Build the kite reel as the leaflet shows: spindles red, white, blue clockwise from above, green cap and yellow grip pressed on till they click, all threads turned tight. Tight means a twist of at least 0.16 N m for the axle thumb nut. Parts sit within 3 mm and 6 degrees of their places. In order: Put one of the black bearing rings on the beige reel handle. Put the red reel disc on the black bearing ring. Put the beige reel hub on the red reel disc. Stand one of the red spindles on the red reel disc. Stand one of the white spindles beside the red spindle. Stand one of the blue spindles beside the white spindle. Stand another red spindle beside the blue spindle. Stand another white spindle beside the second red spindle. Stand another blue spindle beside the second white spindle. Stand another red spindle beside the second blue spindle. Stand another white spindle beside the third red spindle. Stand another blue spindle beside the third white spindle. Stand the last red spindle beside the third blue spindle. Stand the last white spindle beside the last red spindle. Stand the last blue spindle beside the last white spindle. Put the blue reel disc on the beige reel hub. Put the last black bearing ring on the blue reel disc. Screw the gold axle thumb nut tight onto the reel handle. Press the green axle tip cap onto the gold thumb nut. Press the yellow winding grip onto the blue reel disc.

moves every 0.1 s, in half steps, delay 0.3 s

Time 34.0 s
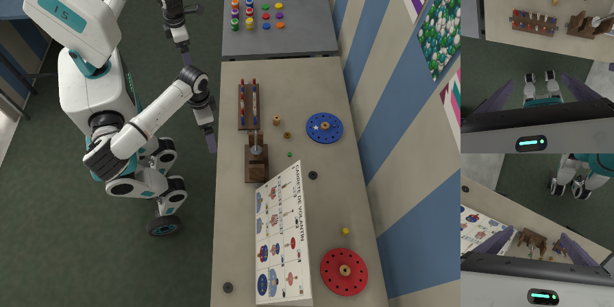C560 R464727398500600500471500596128e414663343 L444715471500600500529500404128e399662530

hold
R500494500 L500494500
R500480500e500482500 L500480500e500482500
R500464500e500464500 L500464500e500464500
R500454500e500456500 L500454500e500456500
R500452500e499456502 L500452500e499456498
R500456500e499458502 L500456500e499458498
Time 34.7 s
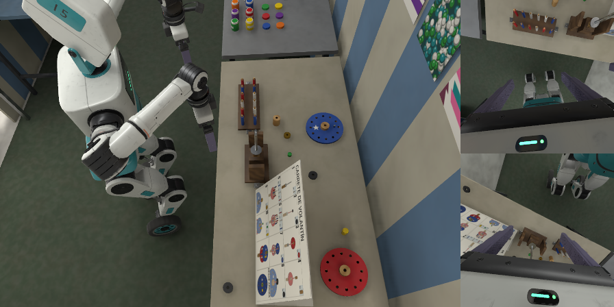C560 R464722398500600500471500596128e414659343 L444711471500600500529500404128e399658530

R500464500e500462500 L500464500e500462500
R500478500e503470497 L500478500e501468504
hold
hold
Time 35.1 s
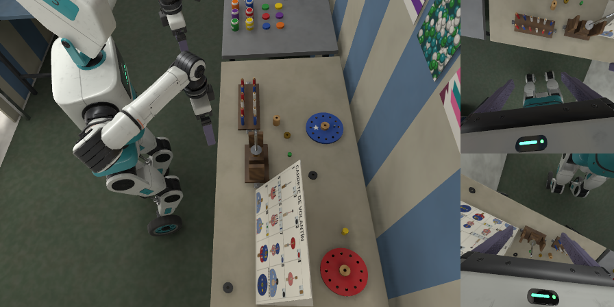C560 R464712398500600500471500596128e414650343 L444701471500600500529500404128e398649529

hold
hold
hold
B500500498
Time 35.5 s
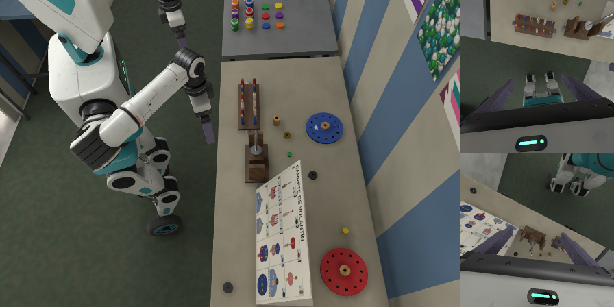C560 R464712398500600500471500596128e414648343 L444700471500600500529500404128e399647530

R500500500 B500500492
B500500483
B500500474
R499500498 L499500498 B500500466
